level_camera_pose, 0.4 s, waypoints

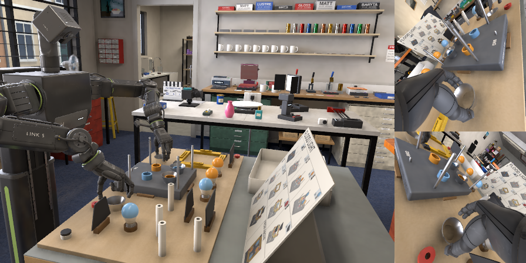R -236 420 814, 0 100 0, 96 0 28, 68, tips 12 -1 104, 20 79 105, 5 80 105, -9 34 55, -18 33 50. L -140 427 1182, 0 100 0, -58 0 81, 54, tips 13 -6 105, 20 -74 106, 5 -72 106, -8 -34 54, -17 -33 49. Base. Camera 476, 1 26 97, 100 -3 0
R441605453500600500596500528068t500500500i500500500m500500500r500500500l500500500 L465607546500600500442500581054t500500500i500500500m500500500r500500500l500500500 B500500500

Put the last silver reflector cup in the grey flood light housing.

R441609454500600500596500528068 L465580543500600500442500581052t500499500i500499500m500502500r500501501
